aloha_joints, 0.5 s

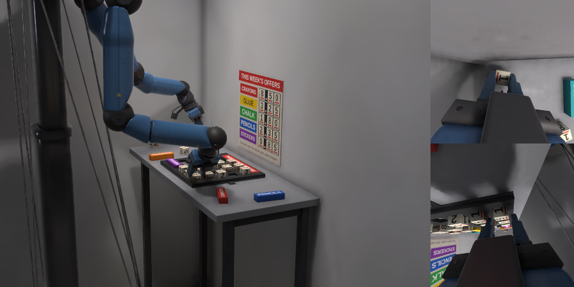R joints 15 -10 92 43 -94 73, 353 -130 50, 0 71 -71, -100 0 0, 39. L joints 27 29 49 19 -59 -47, 627 426 48, 42 -10 -90, -22 -98 0, 29. Torso joints 841. Base. Camera -440 -1949 663, 42 87 -25, 90 -43 1
[0.474, 0.500, 0.854, 0.334, -1.026, -0.819, 0.31, 0.261, -0.176, 1.598, 0.758, -1.645, 1.282, 0.42, 0.841, 0.000, 0.000, 0.000]

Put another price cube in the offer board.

[0.334, 0.302, 1.354, 0.165, -1.302, -0.371, 0.26, 0.308, -0.126, 1.697, 0.693, -1.772, 1.205, 0.42, 0.841, 0.000, 0.000, 0.000]
